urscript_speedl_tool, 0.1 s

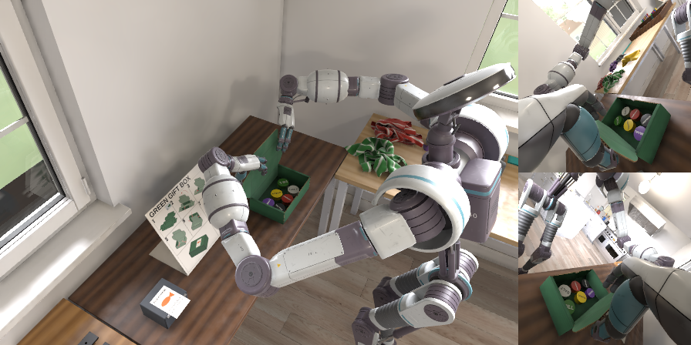R 112 1160 1404, -22 94 -25, 0 -26 -97, 80, tips 21 8 153, 30 108 155, 6 108 155. L -17 1158 1183, 11 94 33, -84 26 -47, 80, tips 21 -7 153, 30 -108 155, 6 -108 154. Base. Camera 1361, 1 69 72, 100 -1 0

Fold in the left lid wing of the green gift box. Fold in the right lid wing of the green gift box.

speedl(in_tool([0.002, 0.025, 0.006, 0.16, -0.16, 0.70]), a=5) # right
rq_move(89) # right
set_thumb([0.000, 0.022, 0.000]) # right
set_index([0.000, -0.012, 0.000]) # right
set_middle([0.000, -0.015, 0.000]) # right
speedl(in_tool([-0.002, -0.014, 0.007, -0.15, -0.11, -0.62]), a=5) # left
rq_move(88) # left
set_thumb([-0.001, -0.012, 0.000]) # left
set_index([0.000, 0.000, 0.000]) # left
set_middle([0.000, 0.015, 0.000]) # left
set_base([0.000, 0.000, 0.00])
